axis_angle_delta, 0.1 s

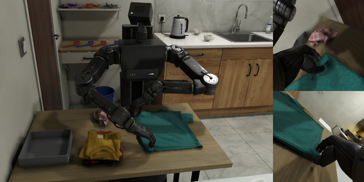R 587 -70 792, 2 13 -99, 11 99 13, 23, tips 13 23 103, 17 58 105, 3 59 105, -10 60 102, -24 61 92. L 318 -76 795, 1 -11 -99, -13 98 -11, 22, tips 13 -24 104, 18 -58 105, 4 -59 105, -10 -60 102, -23 -61 92. Base. Camera 1481 -286 1489, -89 16 -42, 17 99 2

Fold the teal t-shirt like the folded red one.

right position: 0.0 0.0 -1.3; rotation: -0.91 0.03 0.41 3.0; gripper: 1.7; thumb: 0.0 0.2 0.1; index: 0.0 -0.2 0.0; middle: 0.0 -0.1 0.0; little: 0.0 0.0 0.0
left position: -0.3 -0.7 -1.5; rotation: 0.99 0.07 0.08 5.2; gripper: 2.6; thumb: 0.0 0.3 0.0; index: 0.0 -0.1 0.0; middle: 0.0 0.0 0.0; little: 0.0 0.0 0.0
base: 0.0 0.0 0.0
